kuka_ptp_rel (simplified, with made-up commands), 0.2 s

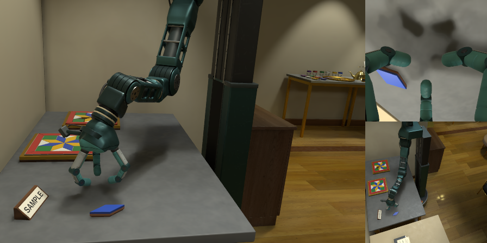R joints -55 24 76 -15 -63 -157, 391 392 40, 0 -1 -100, -83 -56 1, 49, tips 0 -33 137, 29 17 137, -28 16 137. Torso joints 722. Base. Camera 420 1167 419, -28 -92 -27, -96 27 7

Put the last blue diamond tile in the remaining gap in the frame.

PTP_REL {A1 -3.40, A2 6.35, A3 -12.87, A4 1.01, A5 7.09, A6 -1.42}
GRIP(49.1)
